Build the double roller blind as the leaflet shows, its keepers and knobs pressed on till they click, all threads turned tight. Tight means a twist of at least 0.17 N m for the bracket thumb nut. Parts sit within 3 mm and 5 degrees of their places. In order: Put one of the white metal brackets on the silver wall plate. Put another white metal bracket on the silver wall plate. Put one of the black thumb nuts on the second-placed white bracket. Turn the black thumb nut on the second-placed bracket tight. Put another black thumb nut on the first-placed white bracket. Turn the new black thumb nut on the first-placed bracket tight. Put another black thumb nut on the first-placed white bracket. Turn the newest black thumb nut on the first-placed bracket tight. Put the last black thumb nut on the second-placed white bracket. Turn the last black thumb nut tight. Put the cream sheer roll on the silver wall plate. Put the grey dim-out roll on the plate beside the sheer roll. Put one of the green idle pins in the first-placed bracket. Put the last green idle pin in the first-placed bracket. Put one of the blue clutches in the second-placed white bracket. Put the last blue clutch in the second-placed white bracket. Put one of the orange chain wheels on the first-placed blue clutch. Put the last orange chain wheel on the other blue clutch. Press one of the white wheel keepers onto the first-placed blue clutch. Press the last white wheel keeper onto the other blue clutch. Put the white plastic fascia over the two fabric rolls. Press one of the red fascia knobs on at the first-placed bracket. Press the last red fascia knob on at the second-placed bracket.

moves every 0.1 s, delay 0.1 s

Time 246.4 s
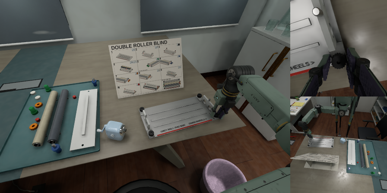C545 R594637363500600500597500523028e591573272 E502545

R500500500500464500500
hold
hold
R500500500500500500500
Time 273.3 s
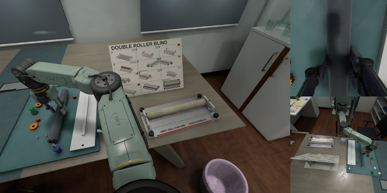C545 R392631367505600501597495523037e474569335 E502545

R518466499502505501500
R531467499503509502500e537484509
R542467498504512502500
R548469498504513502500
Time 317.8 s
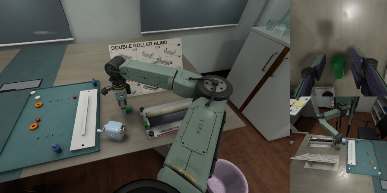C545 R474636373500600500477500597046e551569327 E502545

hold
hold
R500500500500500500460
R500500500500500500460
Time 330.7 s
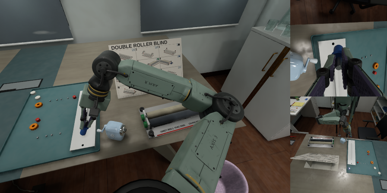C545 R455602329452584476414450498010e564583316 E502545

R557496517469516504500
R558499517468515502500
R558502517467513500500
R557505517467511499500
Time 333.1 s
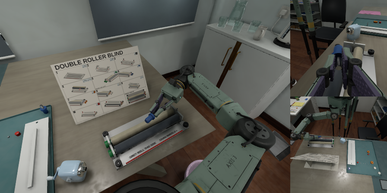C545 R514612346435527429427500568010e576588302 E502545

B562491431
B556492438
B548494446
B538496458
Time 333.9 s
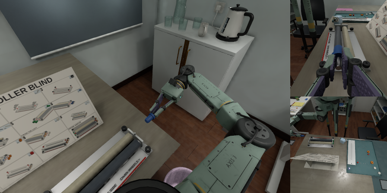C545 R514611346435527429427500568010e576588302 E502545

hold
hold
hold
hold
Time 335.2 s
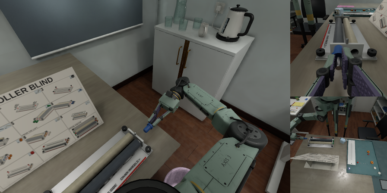C545 R512628344435527428426500567010e574593302 E502545

hold
hold
R496511494500501500500
R491521489
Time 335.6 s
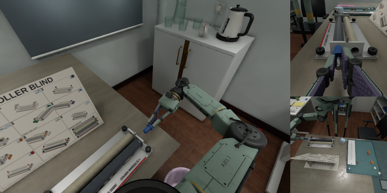C545 R511630343435527429426500567010e575594302 E502545

R489521487
R490512489e503504493
R494505493
hold
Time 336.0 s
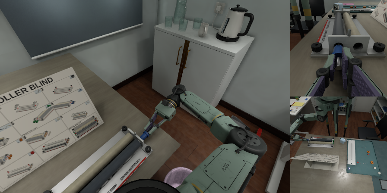C545 R507636339435527429426500568010e576598299 E502545

hold
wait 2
R499500498
R497500497
R496500496
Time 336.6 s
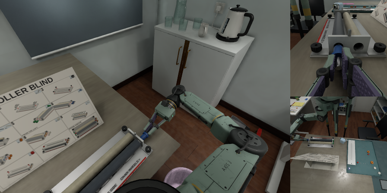C545 R507636338435527429426500568010e576598299 E502545

R496500496
R497500496500501500500
R496500496
R496500496
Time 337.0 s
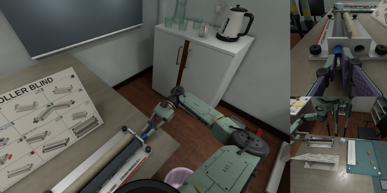C545 R505636337434527430427500568010e577598297 E502545

R496500496
R497500496
R497500496
R496500496
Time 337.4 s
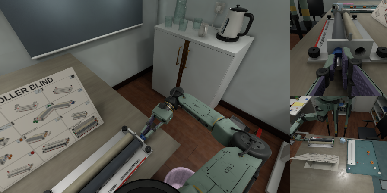C545 R504636335434527430427500568010e577598296 E502545

R496500496
R496500496
R497500496
R498500498
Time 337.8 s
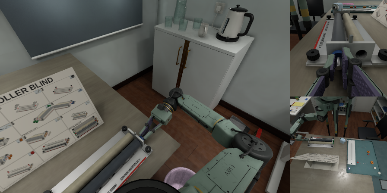C545 R502636333434527430427500568010e578599295 E502545

hold
hold
hold
hold
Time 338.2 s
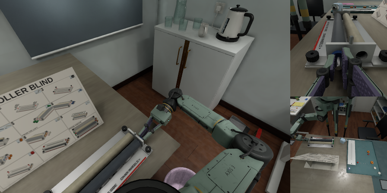C545 R502636333434527430427500568010e578599295 E502545

hold
R500500500500500500515
hold
hold
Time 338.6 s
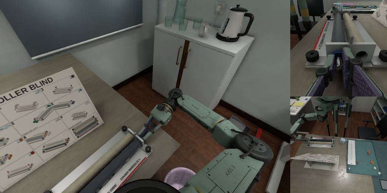C545 R502636333434527430427500568019e578599295 E502545

hold
hold
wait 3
R507495508
R514488516500500500504
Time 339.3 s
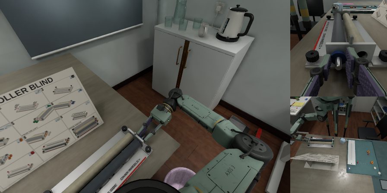C545 R502636333434527430427500568026e577599296 E502545

R513475515501500500500e500483508
R505463509502499500500e503477505
R492454501504499500500e505476501
R480451496507499500500e506475498
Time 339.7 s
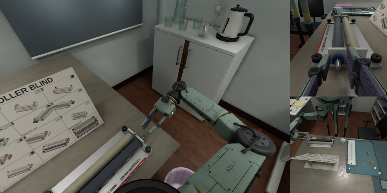C545 R506624339435529430426499568030e578590298 E502545

R473450492508499501500e505475498
R471451491508499501500e503475500
R470450491509500501500e501473502
R471451491509500501500e500473503
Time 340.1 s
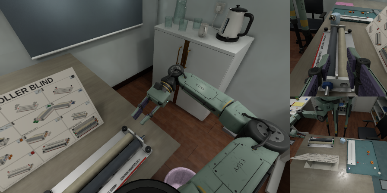C545 R495603335436537433425490566030e580579298 E502545

R469449490509499501500e497473505
R468452490509499501500e495471506
R466453489510499501500
R464456489511499501500
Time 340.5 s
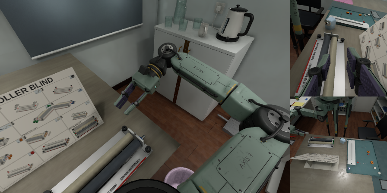C545 R481582331437546438425481563030e577566301 E502545

R461460488512498501500
R459463487512498501500e483469513
R456465486513497500500e480465513
R453467485514497500500e475463514
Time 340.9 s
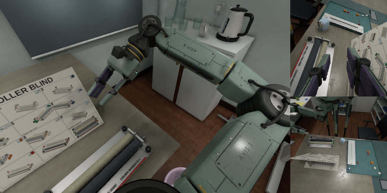C545 R465565326439557445422470556030e570552307 E502545

R452471485514496500500e472465514
R451474485514496500500e467473519
R450478484515496499500e462484525
R447480483516495499500e452494533
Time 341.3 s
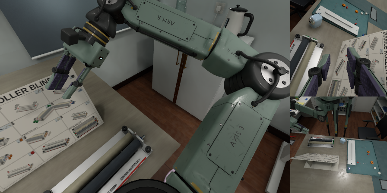C545 R444553319443568455419461543030e555540315 E502545

R446484483516494498500e445496534
R447488484515494498500e439497531
R446493483515494498500e433501528
R444497482516494497500e427500523
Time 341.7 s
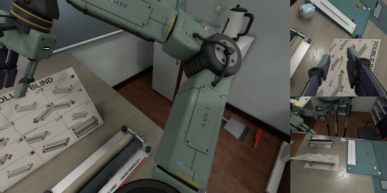C545 R421547312449580467414456525030e529539329 E502545

R444502483515494497500e424502516
R443505483516493496500e421502509
R444511483515493496500e426499500
R446515484515493495500e431497493
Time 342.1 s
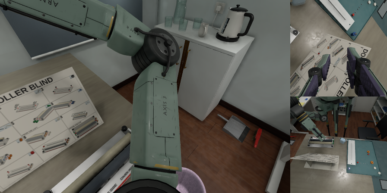C545 R398547304457588480410457506030e497538333 E502545

R448520484514493495500e435499488
R447524484514492494500e439496482
R449528485513492494500e445495478
R453529487513493495500e451497477
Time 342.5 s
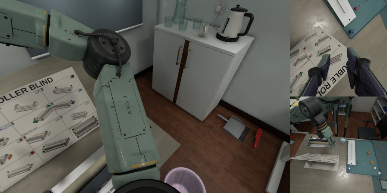C545 R375556297466594494407466488030e471537325 E502545

R455534487512493495500
R457538488511493495500
R460543489510494495500
R463546490509495495500
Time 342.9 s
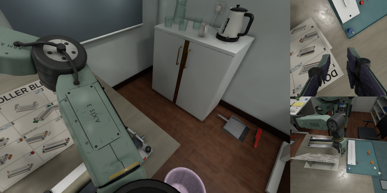C545 R356570291474596506407476473030e451539315 E502545

R467548491508495495500
R468550492507495495500
R469552492507495495500
R470552492507495495500
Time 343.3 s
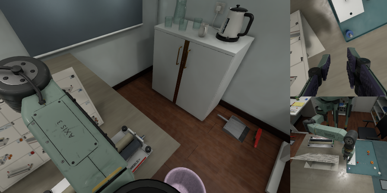C545 R342589286481597515407487464030e436547304 E502545

R471550492507495495500
R473546493507495495500
R479536495506496496500
R486525498504498498500
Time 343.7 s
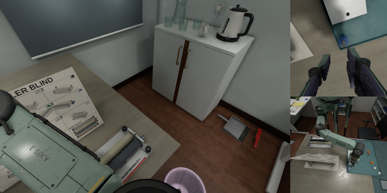C545 R330609282487597522410498457030e424557290 E502545

R494513501
R498505501501499500500
hold
R500501501
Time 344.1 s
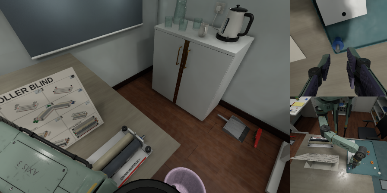C545 R327613282488596525411500455030e422559287 E502545

hold
hold
R499510504
R498520506
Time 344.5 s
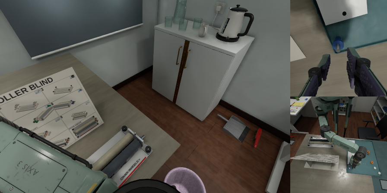C545 R327615282488596525411500455030e422559288 E502545

R498523506
R499520504
R500517502
R500515500
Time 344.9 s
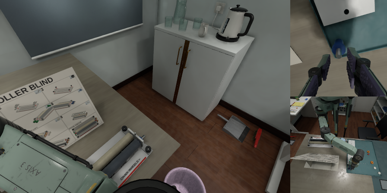C545 R326624284488596525410500455030e422564289 E502545

R500513500
R500512500
R500508500
hold
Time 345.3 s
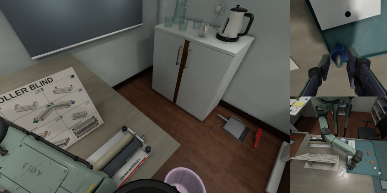C545 R326629284488596525410500455030e422566289 E502545

hold
R500499500500500500470
hold
hold
hold
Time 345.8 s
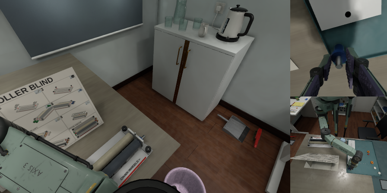C545 R326628284488596525410500455018e422566289 E502545

hold
hold
hold
hold
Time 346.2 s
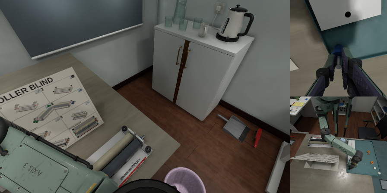C545 R326628284488596525410500455010e422566289 E502545

hold
hold
R500488500
R502474500499501500500
R507464501497501501500
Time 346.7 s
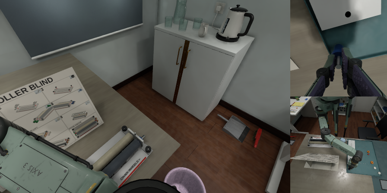C545 R326625284488596525410500455010e422564289 E502545

R515460502495502502500
R523456504493504503500
R529451504491505504500
R532450504490505504500
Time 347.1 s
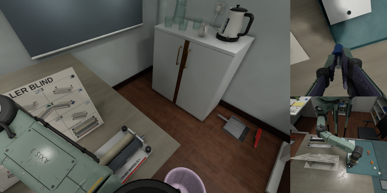C545 R334608285484597518409493459010e432553301 E502545

R533449505489506504500
R535452505489506504500
R539453505488506504500
R543458505486507504500
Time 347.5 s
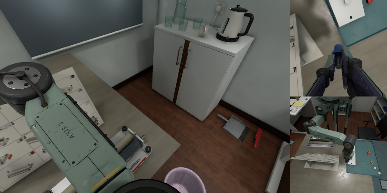C545 R348587287478597505407481469010e448545315 E502545

R545462506484507504500e545499532
R548467507483507504500
R550471507483508504500
R553475506482508503500
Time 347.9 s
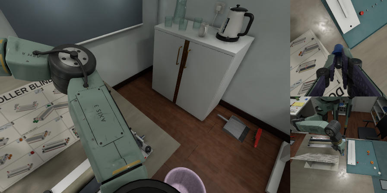C545 R368571289470595487406468484010e468545328 E502545

R557479507480508503500
R558484508479508502500
R558490508479507501500
R559496507478507501500
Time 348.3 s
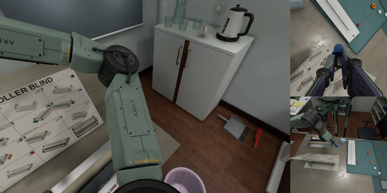C545 R391563292463586466408462505010e493554338 E502545

R560501508478507500500
R558507508478506499500
R559512508478505499500
R556518507479504499500
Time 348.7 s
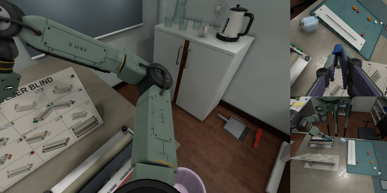C545 R416564295457572445410466526010e519575339 E502545

R555523507479504498500
R551528507480503497500
R550533507481503497500
R545539506483502497500
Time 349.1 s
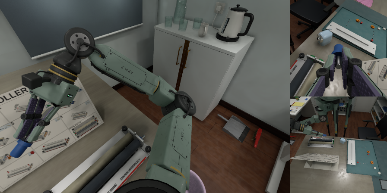C545 R439574298454554430411477540010e539600329 E502545

R542544505485501497500
R537546504487500497500
R535549504487500497500
R533549505488500497500e517538456
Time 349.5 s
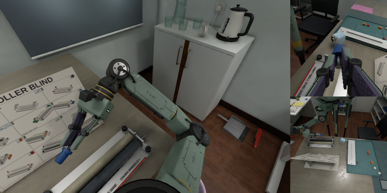C545 R456592300454539420412490546010e550623311 E502545

R531546504489500497500e524519461
R524535503492500498500e525501474
R516524502495500498500e521493485
R508512501e511493495
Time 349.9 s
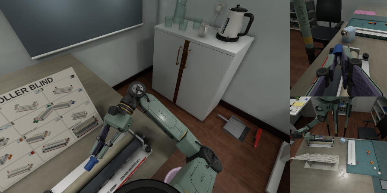C545 R467610302454528416412499547010e559627298 E502545

Re504496499
R500500501500500500500
hold
R500500500 B499499499
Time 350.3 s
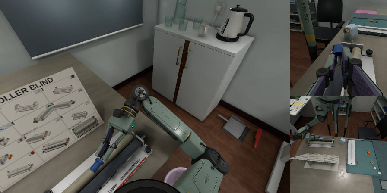C545 R469612302455528415412500547010e560627298 E502545

B493494492
B484485480
B475477468
B470473463
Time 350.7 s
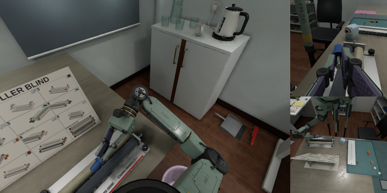C545 R469612302455527415412500547010e563627295 E502545

B472474465
B481482477
B493491488
B503493489
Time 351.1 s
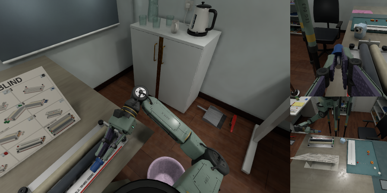C545 R468611302454528416412500548010e560627298 E502545

B510486478
B514477466
B515473461
B512476467
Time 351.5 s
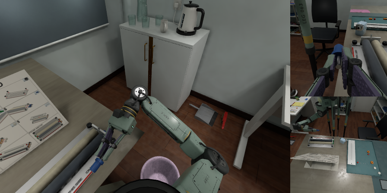C545 R469612302455528415412500547010e563627298 E502545

B507486481
hold
hold
hold
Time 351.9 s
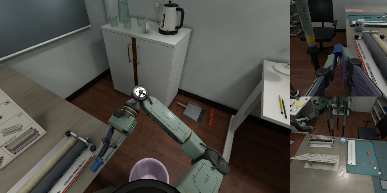C545 R469612302454527415412500548010e559627298 E502545

hold
hold
hold
hold
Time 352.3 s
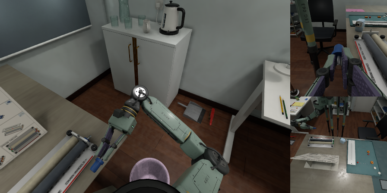C545 R469612302454528415412500547010e560627298 E502545

R494492510
R488484521
R480482532
R475485540
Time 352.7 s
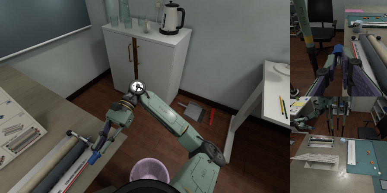C545 R464606310455528415412500547010e556622307 E502545

R473493544
R472503546
R472512546
R473520545e468487525
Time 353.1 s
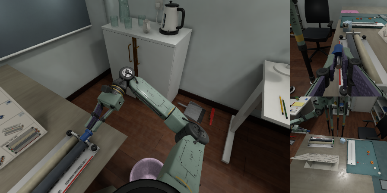C545 R452607329455527415412500547010e542615321 E502545

R475527541
R476533539
R479537534e471487516
R482538530e472487514
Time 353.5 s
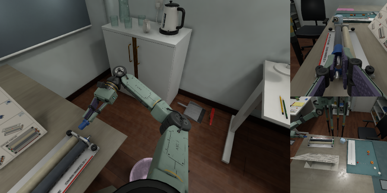C545 R442619346455526415412500547010e528610329 E502545

R487531522
R492522513
R496512506
R499505502
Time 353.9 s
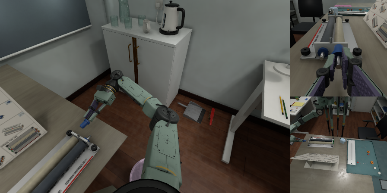C545 R438629352454527415412500547010e520609332 E502545

hold
hold
R497510494
R494520488
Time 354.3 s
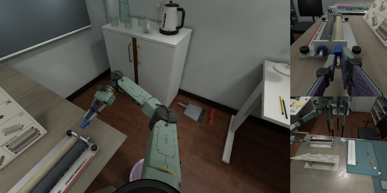C545 R438630352454528415412500547010e521610332 E502545

R492521484
R493513486
R496505492
hold
